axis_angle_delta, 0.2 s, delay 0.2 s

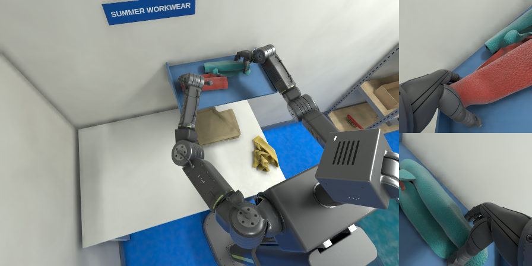R 769 -214 408, 12 6 -99, 99 3 12, 79, tips 12 -11 102, 17 81 105, 3 81 105, -10 81 102, -23 79 90. L 730 104 407, 10 -4 -99, -99 6 -11, 71, tips 12 3 104, 18 -82 105, 3 -81 105, -11 -81 102, -23 -82 89. Base. Camera 106 378 1214, 40 -24 -88, -41 -91 6

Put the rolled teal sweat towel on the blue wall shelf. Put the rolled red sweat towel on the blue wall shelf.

right position: 0.0 -0.1 -0.1; rotation: 0.48 -0.75 -0.45 0.2; gripper: 7.6; thumb: 0.0 0.4 0.1; index: 0.1 0.0 0.0; middle: 0.0 0.1 0.0; ring: -0.1 0.0 0.0; little: 0.0 0.3 -0.1
left position: 0.1 -0.1 0.1; thumb: 0.0 0.1 0.0; index: 0.0 0.0 0.0; middle: 0.0 0.1 0.0; ring: 0.0 0.0 0.0; little: 0.1 0.0 0.0
base: 0.0 0.0 0.0
